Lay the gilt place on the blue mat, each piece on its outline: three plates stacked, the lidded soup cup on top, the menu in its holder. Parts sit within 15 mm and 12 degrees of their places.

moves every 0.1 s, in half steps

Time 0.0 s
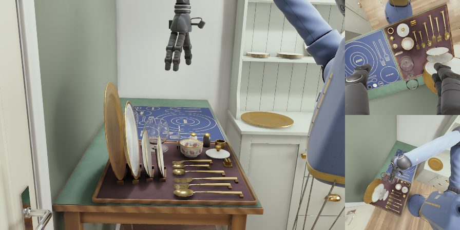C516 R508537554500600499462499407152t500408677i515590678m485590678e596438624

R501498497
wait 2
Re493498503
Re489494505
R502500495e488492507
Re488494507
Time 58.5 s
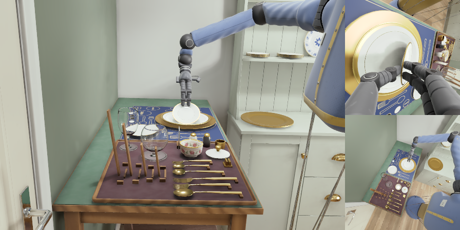C516 R520605660501579439501439421000t500487677i515509678m485508678e621486701

R500552530498500501500
R502540514
R503528507t500512495i500494498
R503512503
hold
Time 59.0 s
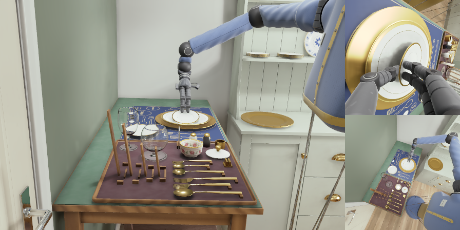C516 R520614664501579438501438421001t500486677i515509677m485508678e617490700

R503498497
hold
Rt500513494m500492497
R501498497
Rt500511495i500495498m500494497
Rt500505498i500498499m500497499
R503496497502502499500t500499500i500501500m500501500
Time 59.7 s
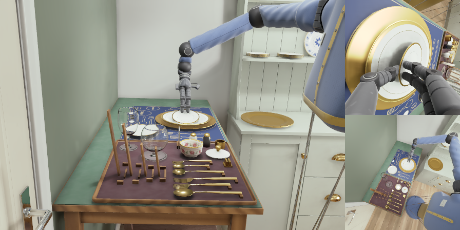C516 R520614664501579438501438421002t500485677i515509677m485508678e617490700

Rt500498500i500502500m500502500
Rt500497500i500503500m500503500
R502498499t500497499i500505500m500504500
R501496502t500491499i500511500m500512500
R500496511t500491499i500510501
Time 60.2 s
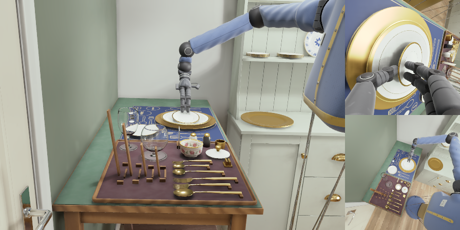C516 R519614665501579439501439421016t500477677i515517677m485516678e618490700

R500496522500498500500t500492499
R502486525t500496499
R501472523t500501499e493504499
R500460515t500503500e497498499
R502452506t500504500
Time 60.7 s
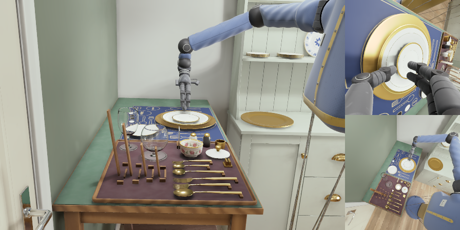C516 R519609671501579439501439421025t500474676i515522678m485522678e618489700

R501440493
R503434481
R503448471
R502468467
R501486476
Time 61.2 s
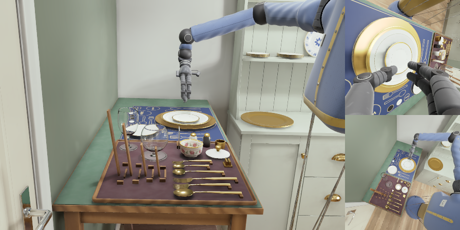C516 R520596666501579439501439421023t500476676i515522678m485522678e622486701

R502494488
hold
hold
hold
R503498477t500497500i500504500m500504500
